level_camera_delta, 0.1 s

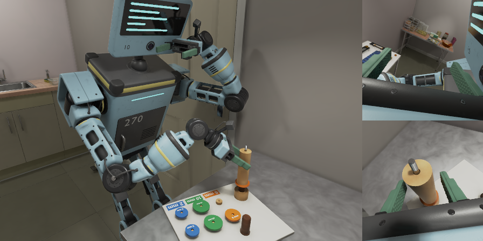R 220 411 679, 82 58 -5, -6 1 -100, 63. L -35 48 824, -59 14 -79, -80 -13 58, 110. Base. Camera 580, 0 35 94, 100 1 0

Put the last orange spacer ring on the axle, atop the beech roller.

R500500500500500500500
